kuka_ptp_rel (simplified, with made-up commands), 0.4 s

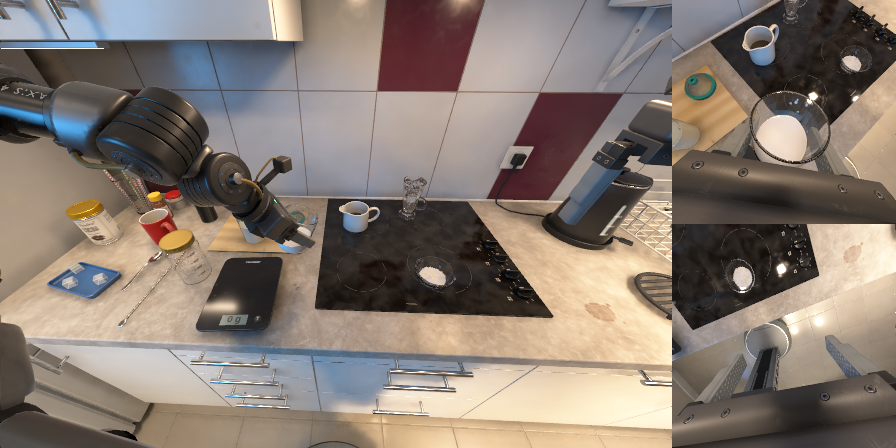R joints 161 31 -131 110 -78 55 153, 409 -288 350, 0 0 -100, 0 -100 0, 110. L joints 131 41 -112 137 -54 -8 -39, 483 165 194, 49 -35 -80, -68 -72 -11, 71. Torso joints 711. Base. Head 11 39. Camera 134 16 513, 76 15 -63, 19 -98 0

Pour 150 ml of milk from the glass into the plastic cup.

R: PTP_REL {A1 -0.14, A2 -0.23, A3 0.06, A4 -0.17, A5 0.03, A6 0.03, A7 0.06}
L: PTP_REL {A1 -16.34, A2 -6.26, A3 1.83, A4 -2.39, A5 11.45, A6 -19.80, A7 -8.14}
L: GRIP(58.4)
